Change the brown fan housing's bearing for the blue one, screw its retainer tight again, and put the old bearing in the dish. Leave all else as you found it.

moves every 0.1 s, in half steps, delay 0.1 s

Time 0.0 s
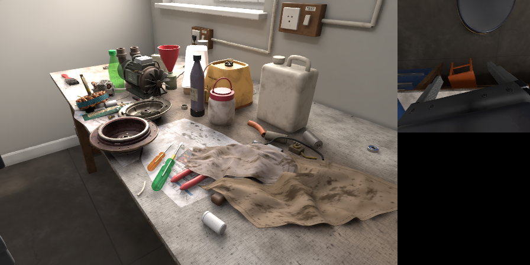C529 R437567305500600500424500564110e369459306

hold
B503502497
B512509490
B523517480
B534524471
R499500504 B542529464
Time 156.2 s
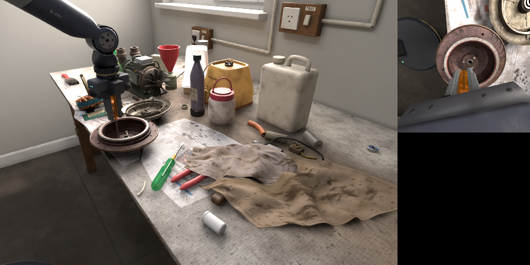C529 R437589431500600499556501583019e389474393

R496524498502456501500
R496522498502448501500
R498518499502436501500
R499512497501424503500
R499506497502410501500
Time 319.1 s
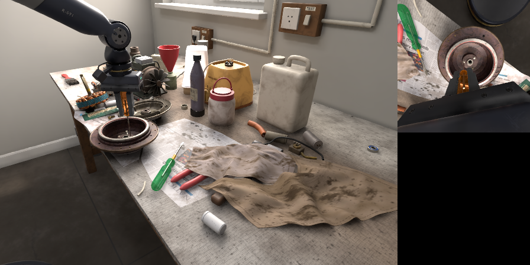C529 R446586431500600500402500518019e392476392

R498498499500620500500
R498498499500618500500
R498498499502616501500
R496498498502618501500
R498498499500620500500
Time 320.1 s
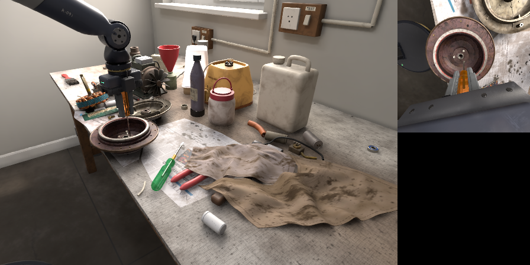C529 R446586432500600500575500566019e392476392

R500498500500618500500
R500498500500620500500
R500498500500620500500
R501500498500610500500
R499504497500568500500
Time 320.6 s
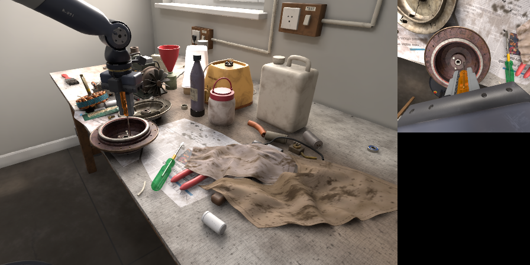C529 R446586432500600500592500462019e392476392

R499508497500516500500
R498506499500456500500
R498504499500406500500
R497504496500384500500
R497504496500380500500
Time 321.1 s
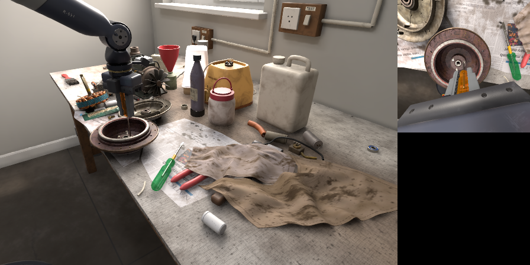C529 R446587432500600500597500477019e393476392

R497504496501380498500
R499504497500378500500
R499504497500380500500
R499504497500380500500
R499504497501380498500
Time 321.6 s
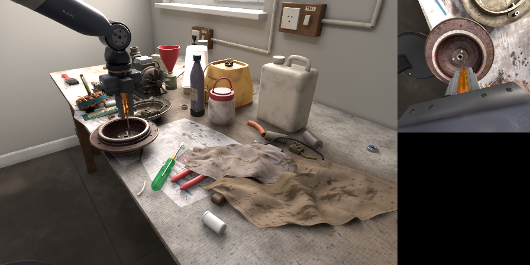C529 R446587432500600500564500577019e392476392

R501504498500378500500
R501504498500380500500
R501504498500380500500
R501504498503378499500
R501506498503378499500
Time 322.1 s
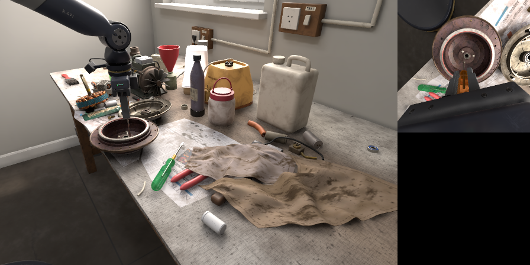C529 R446587431500600500468500595019e393476392

R501506498500380500500
R500506500500380500500
R500504500500380500500
R500504500501380498500
R500504500500378500500
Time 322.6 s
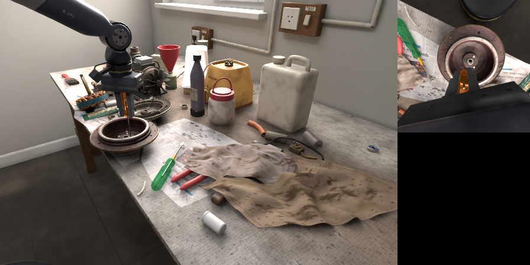C529 R447587431500600500400500501019e393476392

R499506502500380500500
R497506501500380500500
R498506499502380501500
R498506499502378501500
R497506501500380500500
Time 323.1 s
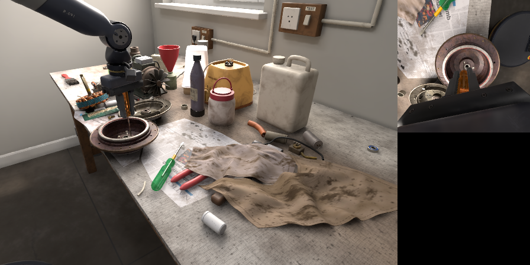C529 R447587432500600500445500416019e393476392

R497506501500380500500
R498506499500388500500
R498506499502428501500
hold
hold
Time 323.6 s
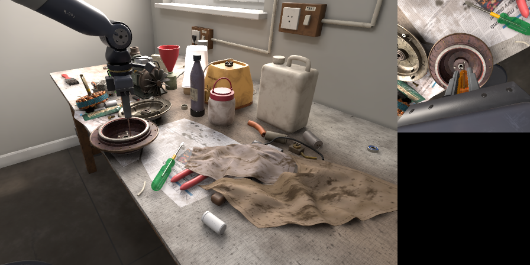C529 R447587432500600500539500408019e393477392

R498506499501498498500
hold
hold
R499500497
R499494497500506500500
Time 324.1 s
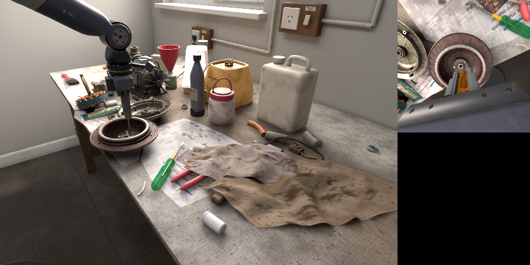C529 R447587432500600500540500408019e393476392

R499494497500548500500
R499496497502594501500
R499498497502614501500
R501498498500616500500
R501498498500618500500
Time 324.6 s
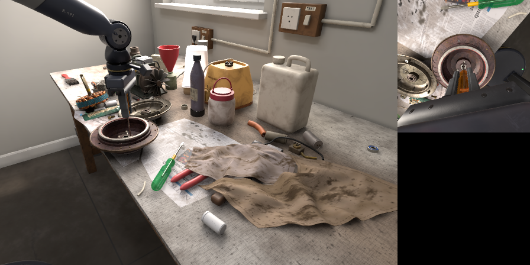C529 R447586432500600501472501404019e392476392

R499498497500618500500
R498498495499618502500
R497498496499618502500
R497500496500618500500
R497500496500618500500
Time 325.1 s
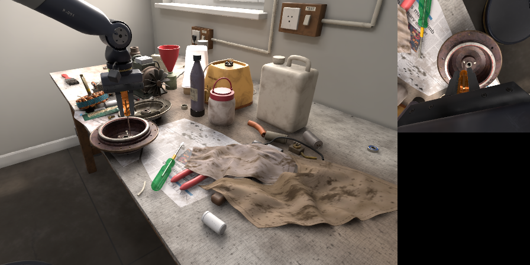C529 R447586431500600500404500473019e393476392

R499498497500618500500
R498498499500618500500
R498498499500618500500
R498498499502620501500
R498498499502618501500
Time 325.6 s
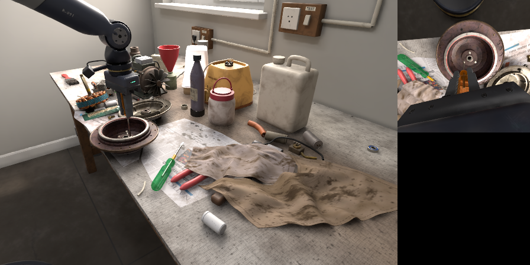C529 R446586431500600500442500582019e392476391

R496498498500618500500
R496498498500618500500
R497498501500620500500
R500498500500618500500
R500498500500618500500
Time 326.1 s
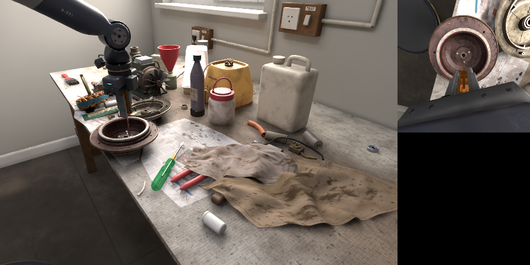C529 R446586431500600500539500592019e392476391

R498498499500618500500
R498498499500618500500
R500498500500618500500
R500498500500618500500
R500500500500618500500
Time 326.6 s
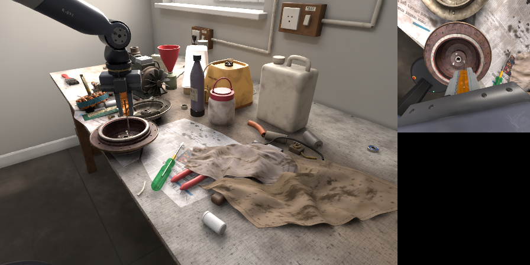C529 R446586432500600500600500494019e392476392

R501500498500610500500
R501504498500568500500
R499508497500516500500
R498506499501454498500
R496506498501406498500
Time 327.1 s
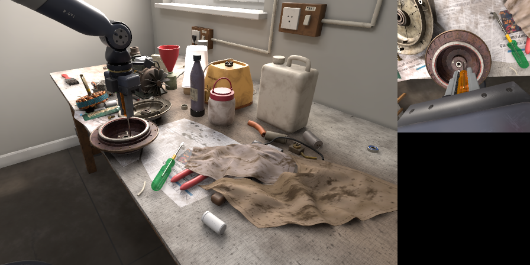C529 R446587432500600500581500441019e393476392

R496506498500386500500
R499506497500380500500
R499506497500378500500
R499506497500380500500
R499506497500380500500
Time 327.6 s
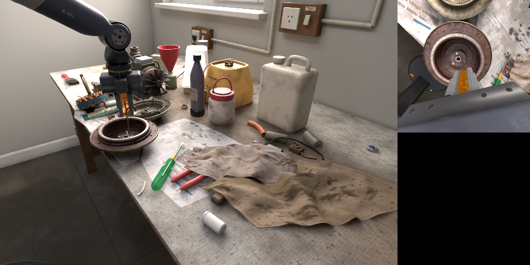C529 R446587432500600500591500542019e392476392

R499506497500378500500
R499506497501378498500
R499506497501380498500
R501506498500378500500
R501506498500378500500
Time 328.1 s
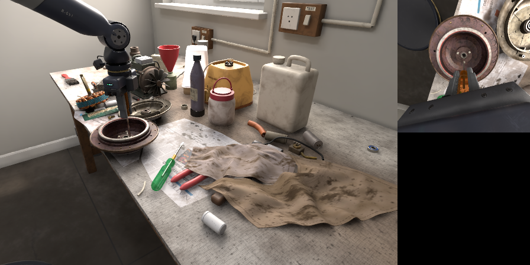C529 R446587431500600500501500600019e392476392

R501506498500380500500
R500506500500380500500
R500506500500378500500
R500506500502378501500
R500506500502378501500
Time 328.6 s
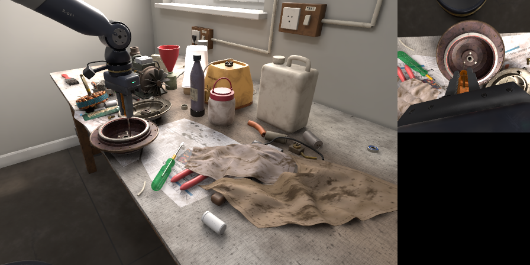C529 R446587431500600499416501555019e393476392

R500506500500380500500
R498506499500378500500
R498506499502380501500
R498506499502380501500
R498506499500380500500
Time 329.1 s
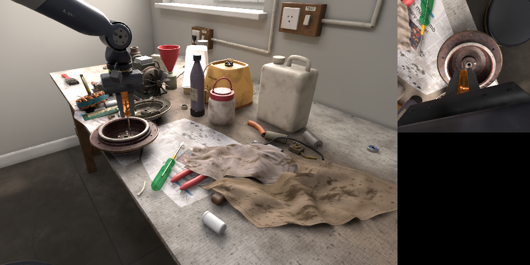C529 R447587431500600500421500439019e393476392

R497506501500378500500
R497506501500378500500
R498506499500378500500
R498506499500386500500
R498506499500430500500
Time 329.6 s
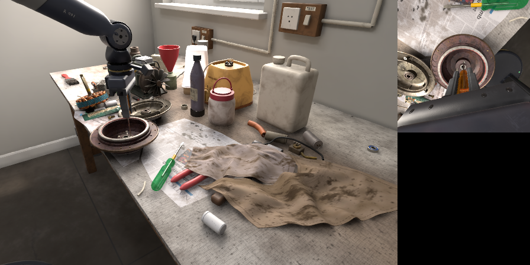C529 R447587432500600500510500401019e393476392

hold
R499506497503494499500
hold
hold
R498500499
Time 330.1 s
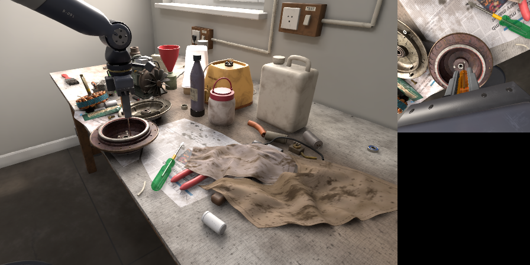C529 R447587432500600501540501408019e393476392

R498496499500506500500
R499494497500548500500
R501494498500594500500
R499498497500614500500
R499498497500618500500
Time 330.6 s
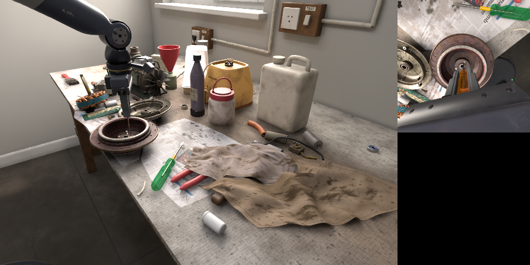C529 R447586432500600500493500400019e392476392

R499498497500618500500
R500498496500618500500
R500498496500618500500
R499498497502618501500
R496498498502618501500
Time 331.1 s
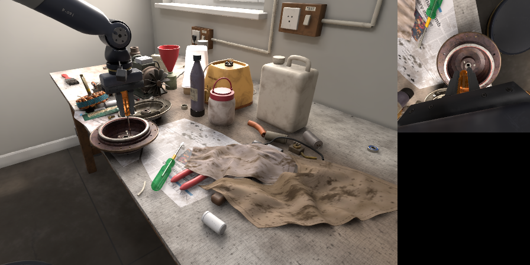C529 R447586431501600500412500452019e392476392

R497498496499616502500
R499498497499618502500
R498500499500618500500
R498500499500618500500
R496498498500618500500
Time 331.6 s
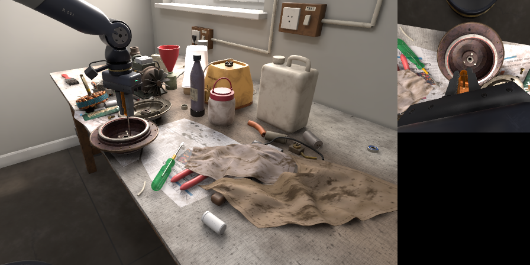C529 R446586431500600500419500558019e392476391

R498498499500618500500
R498498499500618500500
R498498499500618500500
R498498499501616498500
R498498499501618498500
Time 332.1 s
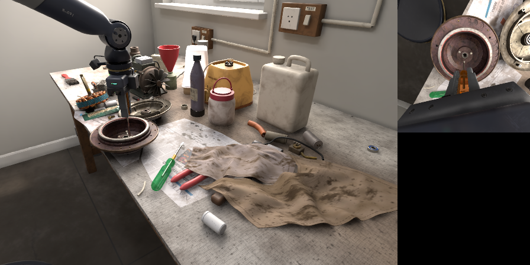C529 R446586431500600500528500596019e392476392

R498498499502618501500
R500498500502618501500
R500498500500618500500
R500500500500618500500
R498500499500618500500
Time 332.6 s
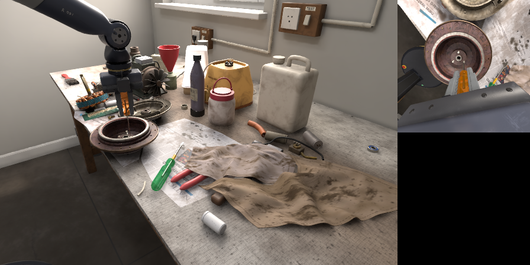C529 R446586432500600500599500517019e392476392

R500498500500620500500
R501498498500612500500
R499504497500568500500
R499508497500516500500
R498506499500454500500
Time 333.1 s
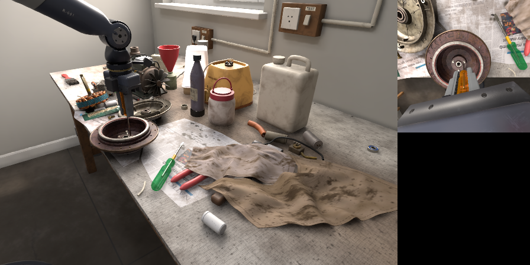C529 R446587432500600500577500437019e392476392

R498506499500406500500
R497506496500384500500
R497506496500380500500
R499506497500380500500
R499506497500378500500
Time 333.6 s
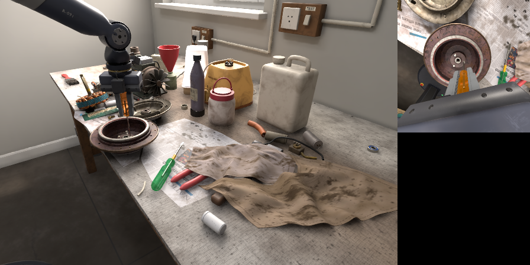C529 R446587432500600500598500521019e392476392

R499506497500378500500
R499506497501380498500
R499506497500380500500
R501506498500380500500
R501506498500380500500
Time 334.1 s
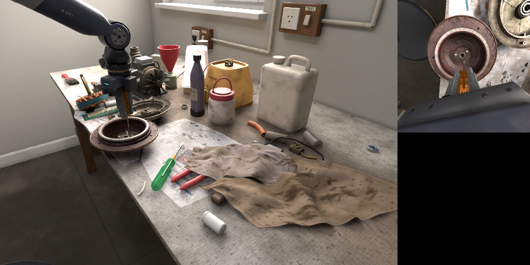C529 R446587431500600500534500594019e392476392

R501506498500380500500
R501506498502380501500
R501506498502380501500
R501506498501380498500
R500506500501378498500
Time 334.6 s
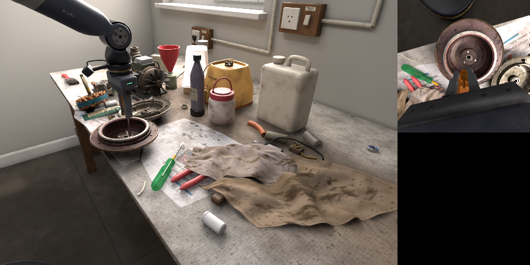C529 R446587431500600500430500572019e393476392

R500506500500380500500
R500506500500380500500
R500506500500380500500
R500506500500378500500
R498506499502380501500
